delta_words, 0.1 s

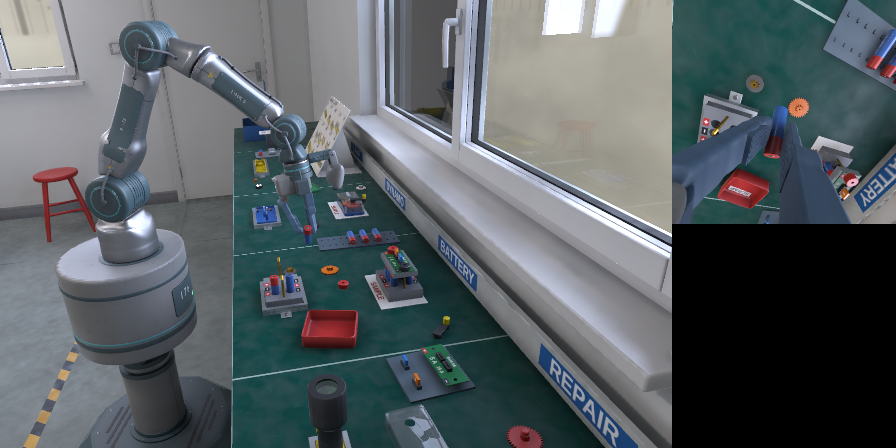R -90 499 1156, 14 99 -8, 96 -11 27, 16. Base. Camera 629, -2 39 92, 100 5 0

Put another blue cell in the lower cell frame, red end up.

R left 21 up 13 near 45 tipnear 16 ccw 1 tipright 3 close 9 B500500500
